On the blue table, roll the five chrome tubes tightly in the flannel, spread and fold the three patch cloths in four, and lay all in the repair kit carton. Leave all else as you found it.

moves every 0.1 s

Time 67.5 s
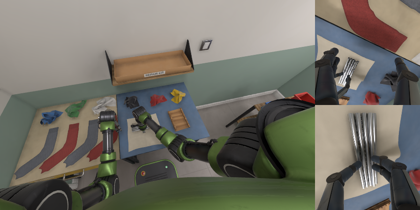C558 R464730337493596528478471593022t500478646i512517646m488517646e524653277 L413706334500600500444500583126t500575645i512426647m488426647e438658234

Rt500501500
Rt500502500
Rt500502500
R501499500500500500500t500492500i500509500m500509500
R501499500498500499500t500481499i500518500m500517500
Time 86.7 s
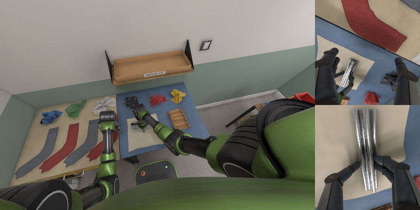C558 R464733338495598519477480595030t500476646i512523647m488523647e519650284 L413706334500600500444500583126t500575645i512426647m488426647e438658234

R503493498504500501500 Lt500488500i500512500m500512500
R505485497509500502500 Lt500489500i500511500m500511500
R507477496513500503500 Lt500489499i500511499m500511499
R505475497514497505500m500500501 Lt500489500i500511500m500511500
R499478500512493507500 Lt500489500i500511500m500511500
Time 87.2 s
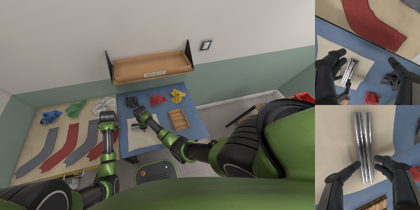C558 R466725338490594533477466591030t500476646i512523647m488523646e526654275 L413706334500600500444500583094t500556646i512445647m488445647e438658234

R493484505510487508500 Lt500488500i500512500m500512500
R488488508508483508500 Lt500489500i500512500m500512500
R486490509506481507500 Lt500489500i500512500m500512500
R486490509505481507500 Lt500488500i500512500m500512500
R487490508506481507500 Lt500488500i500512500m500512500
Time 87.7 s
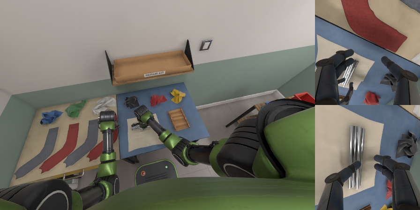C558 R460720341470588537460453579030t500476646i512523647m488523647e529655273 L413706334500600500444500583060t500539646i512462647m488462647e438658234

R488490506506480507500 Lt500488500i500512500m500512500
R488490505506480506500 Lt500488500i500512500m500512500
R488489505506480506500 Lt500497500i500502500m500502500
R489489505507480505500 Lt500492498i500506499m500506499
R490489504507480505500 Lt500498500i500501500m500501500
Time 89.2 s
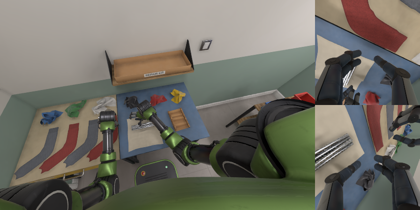C558 R448707345431571512428430503030t500476646i512523647m488523647e531655273 L413706334500600500444500583029t500524645i512478646m488478646e438658234

R501492499508480500500 L503498501
R502492498508480500500 L504497502500502500500
R503493498508480499500 L505497503500502500500
R504494498508480498500 L507496503500503500500
R505494499509480498500 L509496504500503500500
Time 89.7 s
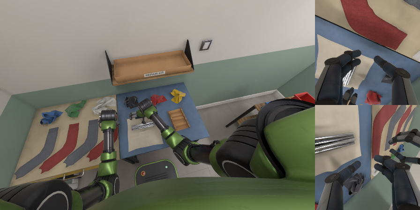C558 R449704344431572499431433473030t500476646i512523647m488523647e531655273 L415705335500600500447500585029t500524645i512477646m488477646e438658235

R506493500509480498500 L510495505500504500500
R507494500509481498500 L510495506500504500500
R508495500508481497500 L511495506499505500500
R509496500508481496500 L512495506499505500500
R509496501509480496500 L512494507500505500500
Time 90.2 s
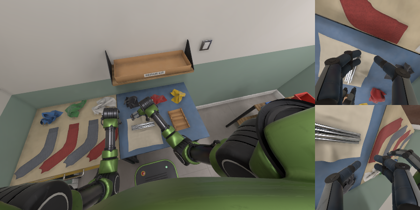C558 R452702344435575489439440448030t500476646i512523647m488523647e531655274 L419703338500600499452501588029t500524645i512477646m488477646e438658237

R510496502509481496500 L512493507500505500500
R511496502509481495500 L513493508500506499500
R512496502509481494500 L513493507500506499500
R513496503509481494500 L513494507500506500500
R514497504509481494500 L513494507500505500500
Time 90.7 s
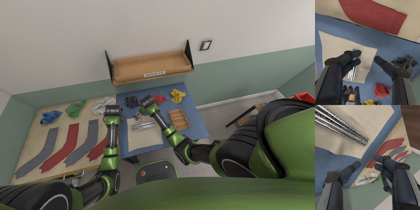C558 R457701345447583481456454423030t500476646i512523647m488523647e532655274 L425700342500600499460501592029t500524645i512477646m488477646e438657240

R515497505509482494500 L513494508500506500500
R515497505509482493500 L513493508500506500500
R516497506509482492500 L513493508499506500500
R516496507510482492500 L513494507499505500500
R517496508510482492500 L512494507500505500500
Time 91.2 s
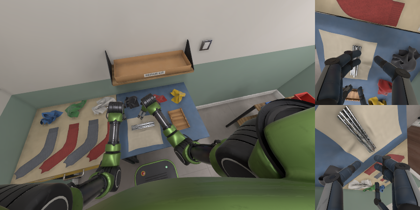C558 R464700348462590480476470408030t500476646i512523647m488523647e532655274 L430698345500600498468502595029t500524645i512477646m488477646e438657244

R517496509509483492500 L511494506500505500500
R517496510509483491500 L510494505500505500500
R518495511509483490500 L510495505500504500500
R518494511510483490500 L509496505500503499500
R518494512510483490500 L508496504500503499500
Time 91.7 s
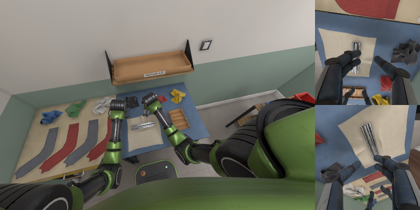C558 R472698353480597486498485401030t500476646i512523647m488523647e533655274 L434696348500600498474502597029t500524645i512477646m488477646e439656247

R519493512510484489500 L507496503500503500500
R518493513509484489500 L505497502
R518493513508485489500 L504498502500502500500
R515493511507487491500
R512494509506490493500
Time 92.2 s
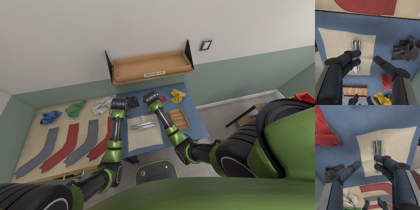C558 R480696359496600495518495402030t500476646i512523647m488523647e533655274 L436695349500600498478502597029t500524645i512477646m488477646e439656249

R508496506504494495500
hold
R502498500501499499500
hold
R500499499
L501499499
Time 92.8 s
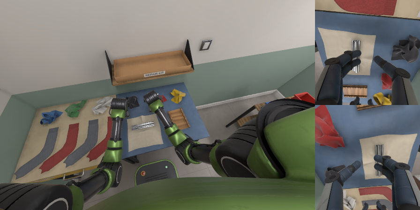C558 R482695361500600498523498403030t500476646i512523647m488523647e533655274 L436695349500600498478502597029t500524645i512477646m488477646e439656249

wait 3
R500499499
hold
hold
R500501499 L500501499
R500506499e500507500 L500506499e500507501
R500514499e500515500 L500514499e500515501
R500522499e500523500 L500522499e500522501
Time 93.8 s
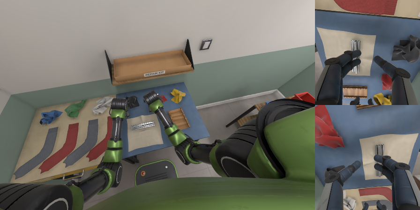C558 R482696361500600498523498403030t500476646i512523647m488523647e533656274 L436696349500600498478502597029t500524645i512477646m488477646e439657249

R500529499e500525500 L500528499e500525500
R500530499e500526500 L500530499e500526500
R500529499e500526500 L500529499e500526500
R500526499e500526500 L501526499e500526501
R501525499e500526500 L501525499e500526501
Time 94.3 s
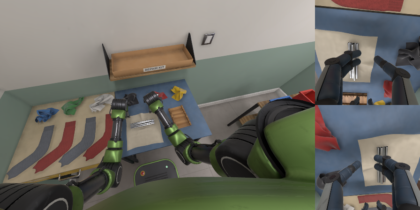C558 R484696363500600498522498402030t500476646i512523647m488523647e535656276 L439696353500600498479502598029t500524645i512477646m488477646e441657251

R501525499e500526500 L501525499e500526501
R501525499e500526500 L500525499e500526501
R500525499e500526501 L500524499e500526501
R500525499e500526501 L500525499e500526501
R500523499e499526501 L500523499e500526501
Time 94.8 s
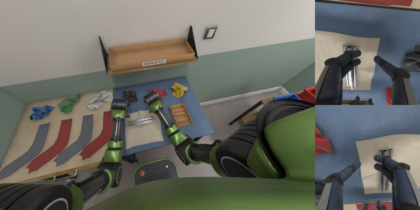C559 R487695362500600498523498403030t500476646i512523647m488523647e538653275 L441695350500600498478502597029t500524645i512477646m488477646e444654249

R500518499e499525502 L500519499e500525502
R500510499e499517502 Le500517502
hold
hold
hold
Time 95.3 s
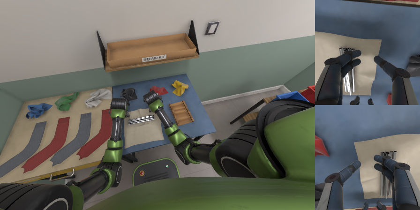C558 R489693362500600498522498403030t500476646i512523647m488523647e540654275 L444693351500600498478502598029t500524645i512477646m488477646e446655250

R501503500 L501503501
R501506502 L501506502
R502510503 L501509504
R502512504 L502512505
R502514503 L502513506
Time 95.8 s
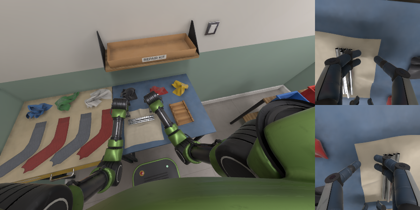C558 R489696363500600498522498403030t500476646i512523647m488523647e540654276 L444696352500600498478502598029t500524645i512477646m488477646e446655251

R501514503 L502514505501500500500
R500513502 L501512503
R500511501 L500511501
R500508499 L500508499
R501505499 L500505499
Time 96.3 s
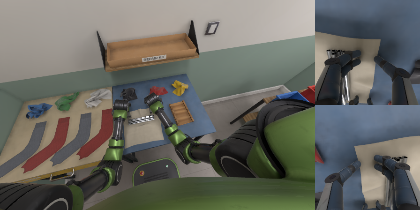C558 R489702364500600498522498403030t500476646i512523647m488523647e540654276 L444702354500600498478502598029t500524645i512477646m488477646e446654252

hold
hold
hold
R501501498t500505500i500495500m500495500 L500501498t500496500i500504500m500504500
R501502496m500494500 L501501496t500495500
R501502495t500505500i500494500m500494500 L501501495i500505500m500505500
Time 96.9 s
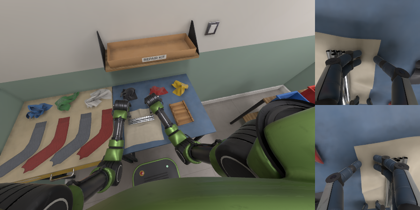C558 R489702364500600498522498403027t500478646i512521647m488521647e540654276 L444702354500600499478501598027t500522645i512478646m488478646e446655251

R501502495t500506500i500494500m500494500 L501501495t500495500i500505500m500505500
R501502495i500494500m500494500 L501501495t500496500i500504500m500504500
R501502495t500506500i500494500m500494500 L501501495t500496500i500504500m500504500
R501502495t500506500i500494500m500494500 L501501495t500496500i500505500m500504500
R501502495t500506500i500494500m500494500 L501501495t500496500m500504500
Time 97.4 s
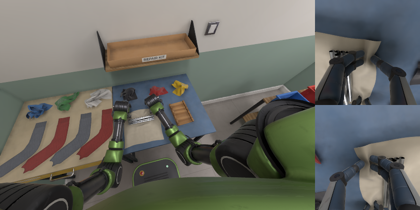C558 R490702363500600499522499403010t500486646i512513647m488512647e541654275 L444702352500600499478501598012t500515645i512486646m488486646e446655250

R502502495t500506500i500494500m500494500 L502501495t500496500i500504500m500504500
R502502495t500506500i500494500m500494500 L502501495t500496500i500504500m500504500
R501502496t500506500i500494500m500494500 Lt500496500i500504500m500504500
Rt500506500i500494500m500494500 Lt500496500i500504500m500504500
Rt500506499i500494499m500494499 Lt500496501i500504501m500504501
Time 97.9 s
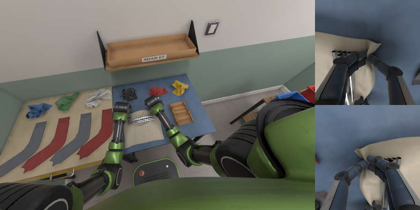C558 R490702362500600499522499403000t500492646i512506647m488506647e541655274 L445702351500600499478501598001t500510645i512491646m488491646e446655249

Rt500505498i500495498m500496498 Lt500496500i500504500m500504500
Rt500512494i500490495m500490495 Lt500496500i500505500m500504500
Rt500518491i500486493m500486493 Lt500494500i500506500m500506500
Rt500519490i500485493m500485493 Lt500499500
Li500501499m500504499
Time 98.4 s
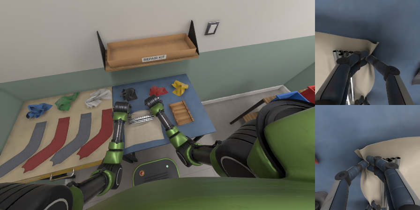C558 R490702362500600499522499403000t500493646i512505647m488504647e541655274 L445702351500600499478501598000t500507647i512494648m488494648e446655249

Ri500485493 Lt500491496i500508497m500508497
Lt500484492i500512494m500511494
Lt500479490i500516493m500515493
Lt500480490
Li500515493
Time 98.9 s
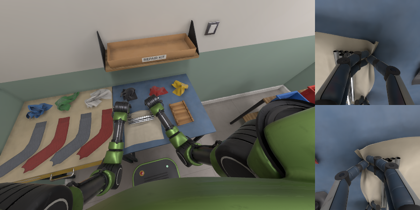C558 R490702362500600499522499403000t500493646i512505647m488504647e541655274 L445702351500600499478501598000t500507646i512495647m488495647e446655249

R501500499 L500500499
R501498499500501500500 L500498499
R501494499501501500500 L500494497501500500500
R501490498502500501500 L500490496502500500500
R502487496505500501500 L501487494505500501500
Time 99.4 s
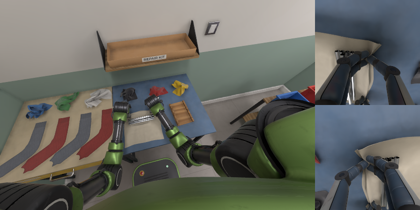C558 R490701361500600499522499402000t500493646i512505647m488504647e542655272 L445701350500600499478501598000t500507646i512495647m488495647e446655247

R502486494508500502500 L502486492508500502500
R503488491510500502500 L503487489510500503500
R503489488511500503500 L503488488511500503500
R503491487512500503500 L503491488511500503500
R503493488512500503500 L503494488512500503500
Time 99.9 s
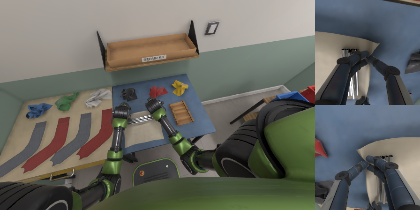C558 R491696358497599514522514403000t500493646i512505647m488504647e547656264 L446695347497599513478486597000t500507646i512495647m488495647e445657237

R503495488512500503500 L503496488512500503500
R503497488512500503500 L503497488512500503500
R503497487512500503500 L503497487512500503500
R503498487512500503500 L503498487512500503500
R503499488512500503500 L503499487512500502500
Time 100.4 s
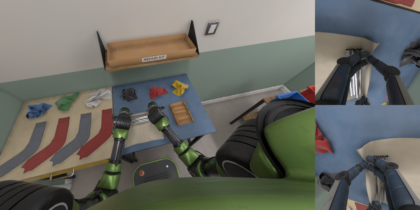C558 R492694354493595530521530407000t500493646i512505647m488504647e555657254 L447694343492595529479470593000t500507646i512495647m488495647e444656224

R503501488512500503500 L503501489512500502500
R503502489512500503500 L503502489512500503500
R503503489512500503500 L503503489512500503500
R503504490512500502500 L502504489512500503500
R503504490511500502500 L502504490511500503500
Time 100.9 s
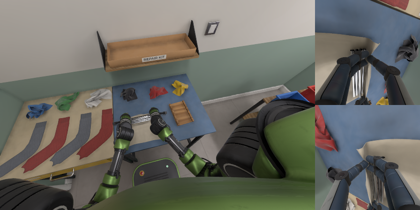C558 R493695349489587548519549415000t500493646i512505647m488504647e563655246 L448695338488587547481451585000t500507646i512495647m488495647e441655212

R502504491509500502500 L502504491509500502500
R501503493507499502500 L502503493507501502500
hold
R501501497 L501500498
L501500499501500500500
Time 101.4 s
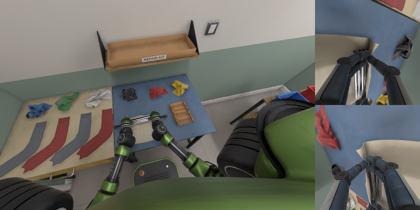C558 R494696347487582556518557420000t500493646i512505647m488504647e567655243 L448696336486582555483443580000t500507646i512495647m488495647e439653207

hold
hold
hold
hold
R500499499501500500500 L500499498
R501499497 L501499497501500500500
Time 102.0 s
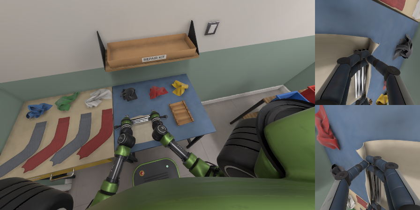C558 R494696347486582556518558420000t500493646i512505647m488504647e568654243 L448696336487582556482443580000t500507646i512495647m488495647e439653207

R502499495502500501500 L501499495502500500500
R502499493502500501500 L502499493503500501500
R502499492503500501500 L502499492503500501500
R502499491503501501500 L502498491503500501500
R502499491503501501500 L502499491503500500500
